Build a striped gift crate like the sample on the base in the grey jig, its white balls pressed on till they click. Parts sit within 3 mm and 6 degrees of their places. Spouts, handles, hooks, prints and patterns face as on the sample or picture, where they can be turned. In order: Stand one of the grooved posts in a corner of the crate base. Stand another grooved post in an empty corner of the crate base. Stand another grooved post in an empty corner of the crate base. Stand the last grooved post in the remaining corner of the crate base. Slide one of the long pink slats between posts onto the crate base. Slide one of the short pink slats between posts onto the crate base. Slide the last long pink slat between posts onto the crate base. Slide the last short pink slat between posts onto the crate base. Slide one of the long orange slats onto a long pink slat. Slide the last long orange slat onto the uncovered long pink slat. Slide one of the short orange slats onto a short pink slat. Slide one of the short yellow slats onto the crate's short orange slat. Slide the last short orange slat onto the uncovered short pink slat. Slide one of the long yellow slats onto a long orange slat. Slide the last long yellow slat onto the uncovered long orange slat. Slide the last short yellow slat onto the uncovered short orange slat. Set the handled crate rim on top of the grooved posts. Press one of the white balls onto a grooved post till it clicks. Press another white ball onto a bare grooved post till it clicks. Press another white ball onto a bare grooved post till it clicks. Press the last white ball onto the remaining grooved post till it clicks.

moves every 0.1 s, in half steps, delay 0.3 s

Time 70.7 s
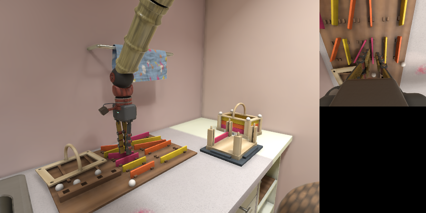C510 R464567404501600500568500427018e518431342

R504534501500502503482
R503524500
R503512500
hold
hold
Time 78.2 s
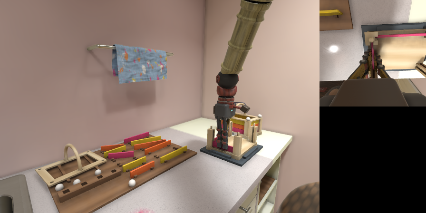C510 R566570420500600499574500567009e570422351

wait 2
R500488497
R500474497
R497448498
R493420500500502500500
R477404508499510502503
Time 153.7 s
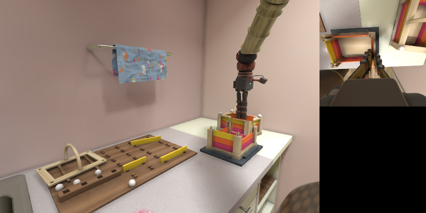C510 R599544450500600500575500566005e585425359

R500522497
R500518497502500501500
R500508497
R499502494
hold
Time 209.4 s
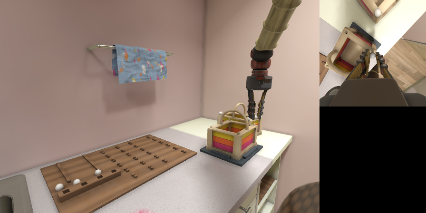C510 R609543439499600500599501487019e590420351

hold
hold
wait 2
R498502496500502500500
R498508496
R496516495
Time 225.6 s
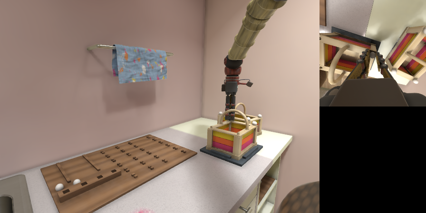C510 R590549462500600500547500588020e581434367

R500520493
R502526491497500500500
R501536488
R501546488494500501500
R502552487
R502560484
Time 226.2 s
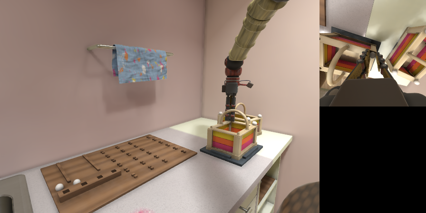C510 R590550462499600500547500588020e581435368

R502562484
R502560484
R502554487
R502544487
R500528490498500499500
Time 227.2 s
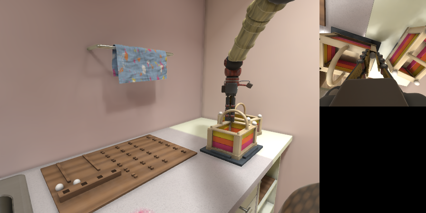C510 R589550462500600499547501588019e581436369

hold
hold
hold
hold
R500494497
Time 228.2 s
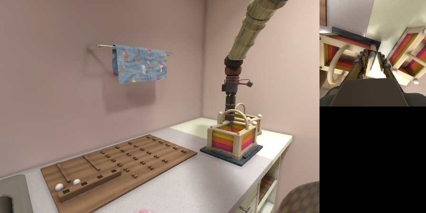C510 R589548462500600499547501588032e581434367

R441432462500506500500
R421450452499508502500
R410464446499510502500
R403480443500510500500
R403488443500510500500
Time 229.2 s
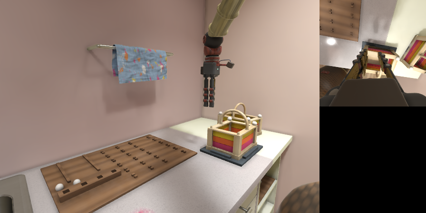C510 R555528442500600500558500582035e566414348

R404516441499510502500
R404518441500508500500
R404518441500508500500
R404520441499510502500
R406522443500510503500
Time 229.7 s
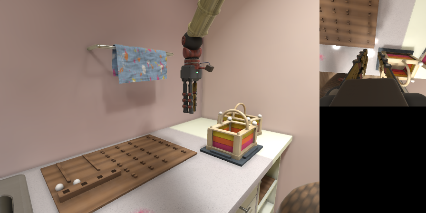C510 R532531428500600500564500577035e556410340

R407524444500510503500
R407524444499510502500
R407526444499510502500
R407528444499508502500
R407526444500508503500
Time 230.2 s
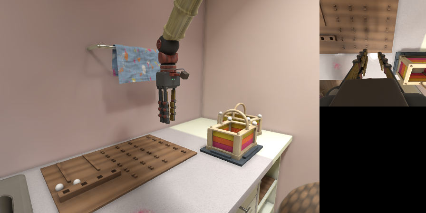C510 R504538412500600500571499570035e545410335

R408526447500510503500
R409528445499510502500
R409530445499510502500
R410530446500510503500
R410532446500510503500
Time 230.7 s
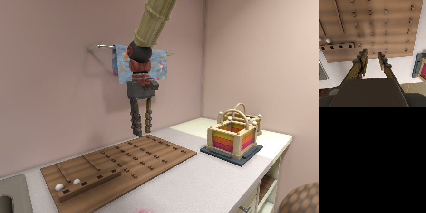C510 R482545399501600500577499564035e533414331

R410530446500508503500
R412532447499508502500
R412532447499510502500
R412534447499510502500
R410534446500510503500
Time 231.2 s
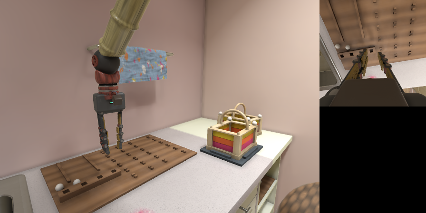C510 R454555383501600500582499557035e518421329

R412532447500510503500
R421530452500508503500
R433526460500506503500
R453516473500504503500
R472508484499504502500
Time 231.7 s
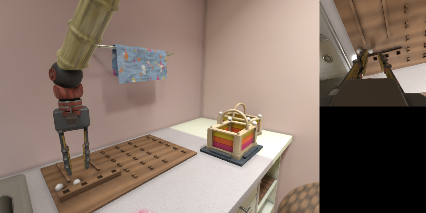C510 R430565369501600500587499549035e503431325

R487502490499502502500
R496500495
hold
R503496500
hold
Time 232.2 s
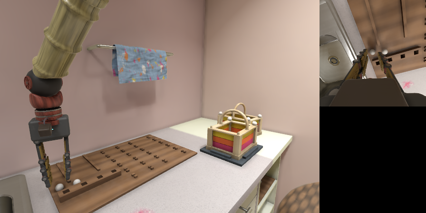C510 R420569364501600500589499546035e495438322

R503496500
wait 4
R503500500
R503506502
R503516502
R503526502
R503528500502502501475
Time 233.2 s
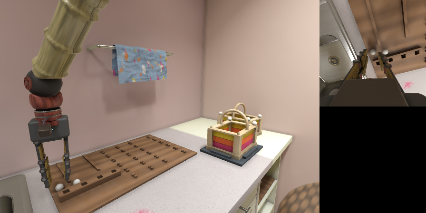C510 R420570364500600500589500546035e495438322

R503522500
R503510500
R503500500
hold
hold
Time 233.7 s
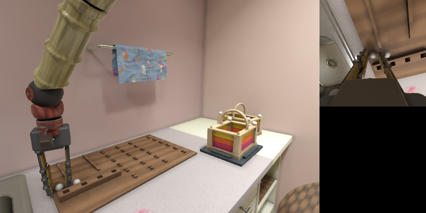C510 R420577364500600500589500545034e493442324

hold
R503480500
R504462501
R515438504
R532428507498502499500
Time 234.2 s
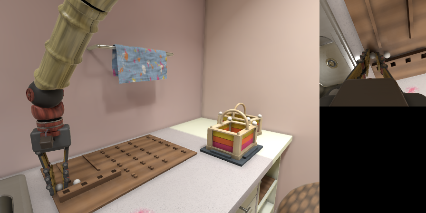C510 R420577364500600500589500545019e493442324

R558422516497506500500
R583432522498508499500
R601444528500510500500
R607454530500510500500
R610462529498510499500
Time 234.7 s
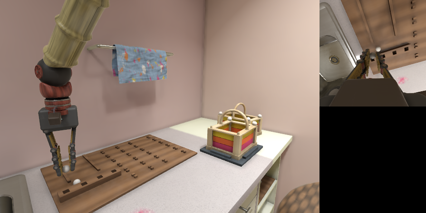C510 R428561366499600500590501543019e501431322

R609468531500510497500
R611474532500510497500
R613478532500510497500
R616478531500510497500
R616480531500512497500
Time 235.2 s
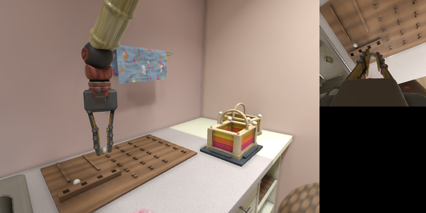C510 R456550374499600500594501535019e519417322

R616484531500512497500
R616486531500510497500
R615488533501510498500
R615488533500510500500
R615490533498512499500
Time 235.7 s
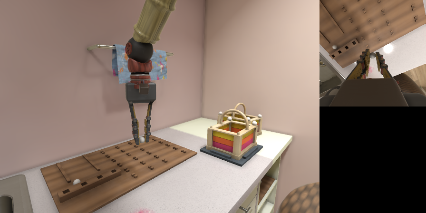C510 R485546383499600500597501525019e536409322

R618490533500512497500
R618492533500510497500
R615492533501510498500
R615494533501512498500
R616496531500512497500
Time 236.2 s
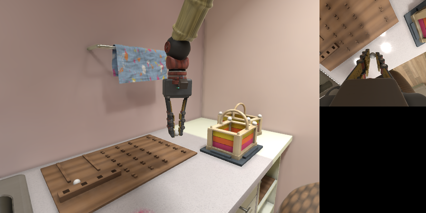C510 R515544391499600499599502515019e550405322

R616496531500510497500
R615496533500510497500
R613496532501512498500
R612496531501512498500
R607496527500510497500
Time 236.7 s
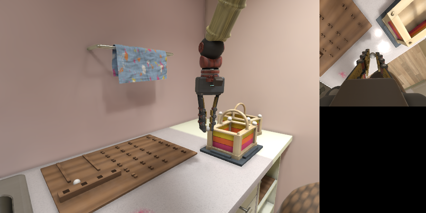C510 R545543400498600499600502506019e562403324

R595498526500508497500
R569498518501506498500
R542498511501504498500
R521496505
R512496501
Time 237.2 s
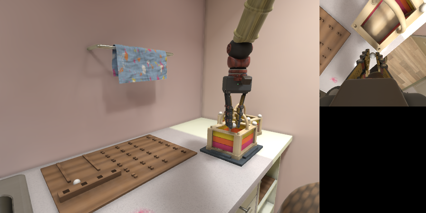C510 R570542407498600499600502497019e572405329

hold
hold
hold
hold
hold
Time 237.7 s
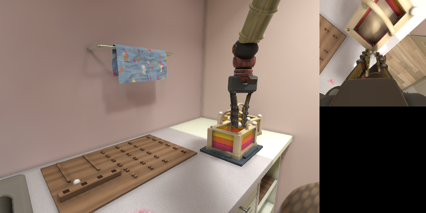C510 R576542409499600499600501496019e574405330

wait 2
R500504497501502498500
R500512497
R500520497
R500522497501500498500
R501520496
R501514496
R501506496
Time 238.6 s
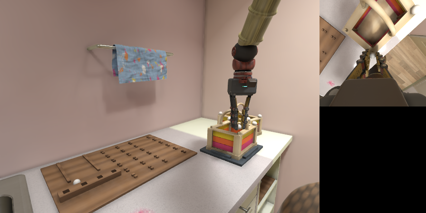C510 R576545409499600499600500495019e574406331

hold
hold
hold
R500504497
R499512494
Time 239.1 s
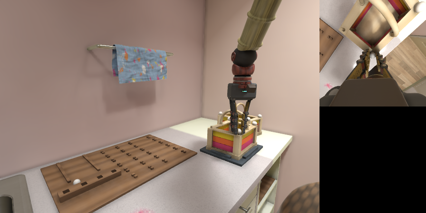C510 R576549409500600500600500495019e574408333

R500516493
R500520490497500500500
R501528488
R501538488
R501544486
R501550486493502500500
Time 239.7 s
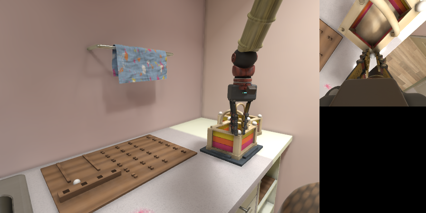C510 R576550409500600500600500495019e574408334

hold
R501548486
R501536488496500499500
R499522492496500499512
R499508494497500500500
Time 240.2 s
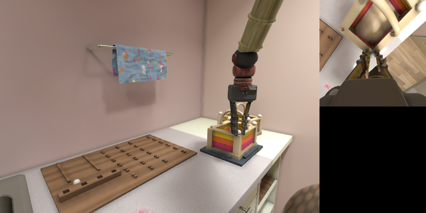C510 R576551409500600501600500495019e574409335

R498496499
R498494499
R500494497
hold
hold
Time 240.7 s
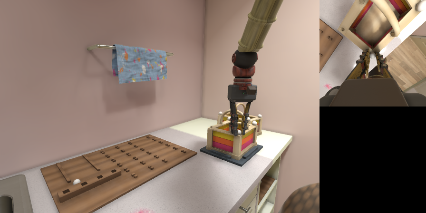C510 R576551409500600500600500495021e574409334

hold
hold
R500494497
R500482497
R498466496
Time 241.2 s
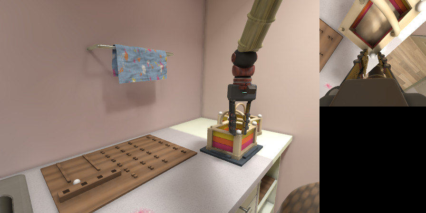C510 R576550409500600499600500495031e574408334

R489446494
R477436491501498498503
R451436486501494498500
R422448477500490500500
R403466473499486502500
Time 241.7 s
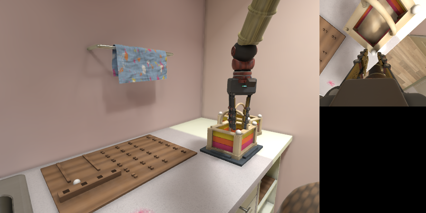C510 R575542409500600500600500495031e574406330

R395480470499484502500
R391494469500484500500
R391502469500486500500
R389508468499486502500
R392514467499484502500
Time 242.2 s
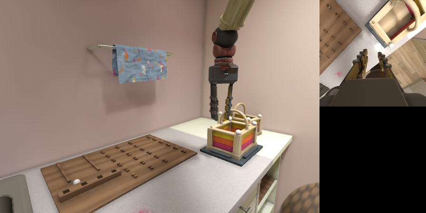C510 R553533403501600500600499506034e567400321

R392518467499484502500
R394522469500484503500
R393524470500486503500
R394528471500486503500
R394530471499486502500
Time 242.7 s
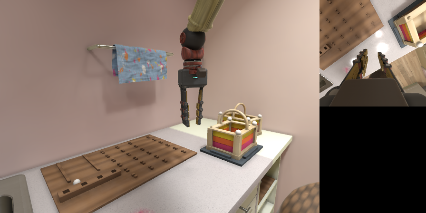C510 R524536395502600500598498519034e557401320

R395532470498484503500
R395532470499484504500
R397532471500486503500
R399534472500486503500
R399534472500486503500
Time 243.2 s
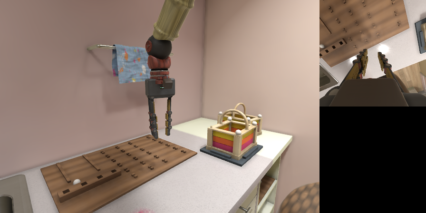C510 R496544388501600500595499532034e543406323

R399538472500486503500
R399538472500486503500
R401538472499484502500
R401538472499484502500
R400540473500486503500
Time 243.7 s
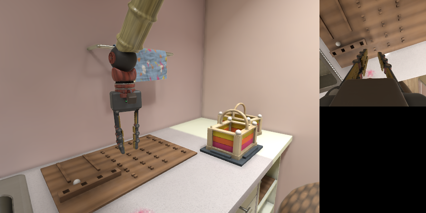C510 R469554380501600500590499544034e527414325

R402540475500486503500
R411536476500488503500
R424532478500488503500
R446522485500492503500
R469514492500496503500
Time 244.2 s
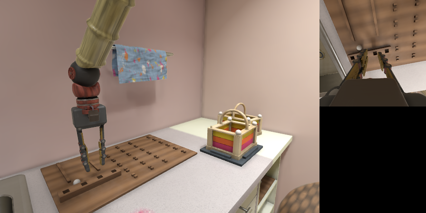C510 R442564373502600500583499556034e509427326

R485506496500498503500
R494502498
R498498499
hold
hold
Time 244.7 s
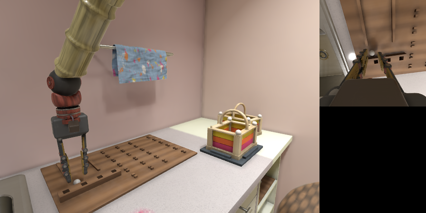C510 R431569370501600501580499560034e500434326

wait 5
R503500500
R503504500499498502500
R504514498
R504524498
R504528498500500500475
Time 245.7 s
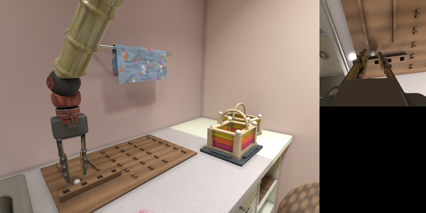C510 R430570370500600501580499560034e500435326

R501520498
R501510498
R503500500
hold
hold
